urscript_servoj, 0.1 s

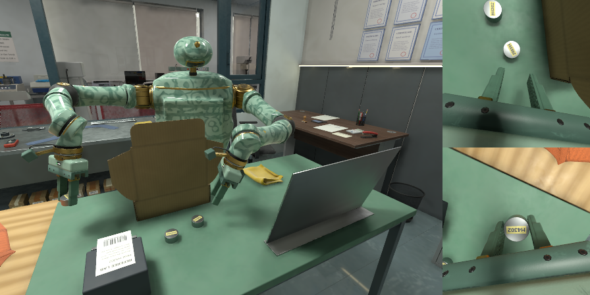R joints 110 52 -110 87 -121 88 -135, 579 -363 116, 20 -13 -97, -56 -83 0, 39. L joints 80 25 -70 76 117 -94 -14, 566 63 89, -2 -43 -90, -100 0 2, 41. Torso joints 308. Base. Camera 1171 13 475, -93 10 -34, 11 99 1
servoj([1.9165, 0.9011, -1.9271, 1.5219, -2.1080, 1.5354, -2.3622]) # right
rq_move(164) # right
servoj([1.3949, 0.4280, -1.2301, 1.3332, 2.0428, -1.6471, -0.2529]) # left
rq_move(161) # left
set_torso([0.308])
set_base([0.000, 0.000, 0.0000])

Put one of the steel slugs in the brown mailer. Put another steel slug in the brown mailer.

servoj([1.9633, 0.9871, -1.9411, 1.7686, -2.1657, 1.5778, -2.2642]) # right
rq_move(194) # right
servoj([1.3786, 0.3468, -1.2224, 1.2295, 2.0315, -1.6468, -0.3563]) # left
rq_move(127) # left
set_base([0.000, 0.000, 0.0001])
